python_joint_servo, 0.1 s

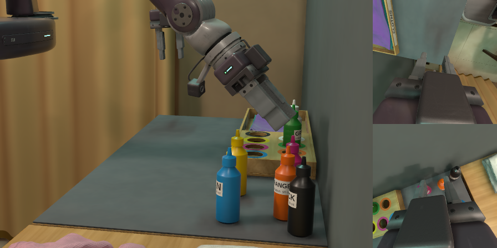R joints 11 51 36 43 6 5 -5, 718 -317 162, 69 -13 -72, -20 -98 -2, 42. L joints 18 17 28 106 4 25 -111, 410 295 200, 8 0 -100, -100 -1 -8, 40. Torso joints 819. Base. Camera 724 -1203 337, -17 96 -21, 98 18 1
right.servo_j([0.195, 0.895, 0.635, 0.751, 0.103, 0.085, -0.087])
right.gripper.move(0.042)
left.servo_j([0.312, 0.298, 0.482, 1.849, 0.064, 0.433, -1.934])
left.gripper.move(0.040)
torso.move(0.819)
base.move(0.000, 0.000, 0.000)

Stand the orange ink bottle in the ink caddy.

right.servo_j([0.219, 0.935, 0.612, 0.739, 0.065, 0.078, -0.058])
left.servo_j([0.313, 0.298, 0.482, 1.848, 0.063, 0.433, -1.934])
